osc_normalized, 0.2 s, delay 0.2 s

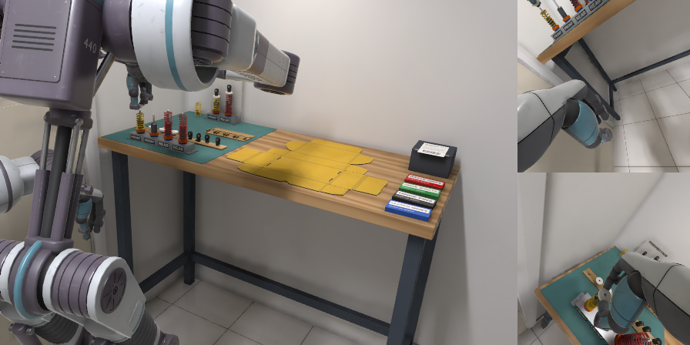R 628 168 962, 1 0 -100, 100 2 1, 14, tips 24 32 133, 27 78 136, 9 54 81. L 274 169 688, 0 0 -100, -100 0 0, 20, tips 22 -38 153, 30 -78 154, 6 -78 154. Base. Camera -753 -479 1333, 92 16 -36, 19 -98 6

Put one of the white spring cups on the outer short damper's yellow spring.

[0.001, 0.000, -0.032, 0.000, 0.000, 0.000, 0.83, 0.000, 0.000, 0.000, 0.000, 0.000, 0.000, 0.000, 0.000, 0.000, 0.000, 0.000, 0.000, 0.000, 0.000, 0.000, 0.66, 0.000, 0.000, 0.000, 0.000, 0.000, 0.000, 0.000, 0.000, 0.000, 0.000, 0.000, 0.000]
